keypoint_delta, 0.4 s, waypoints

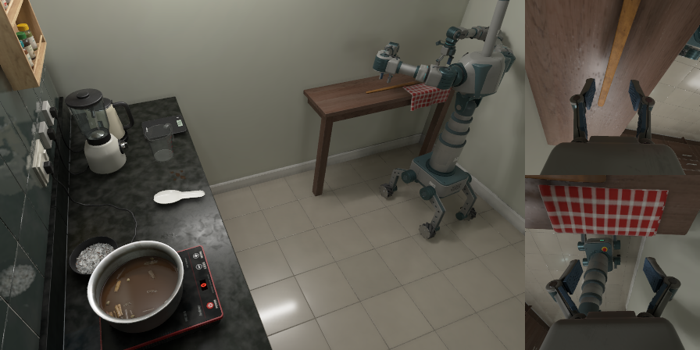R 1198 1090 2282, 0 100 0, 90 0 43, 96. L 836 1184 2280, -1 100 0, 57 1 -82, 56. Base. Camera 1271, 0 67 74, 100 0 0

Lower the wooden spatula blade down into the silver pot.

R499500499501500500501499500 L503522501486500493517500510 B500500500
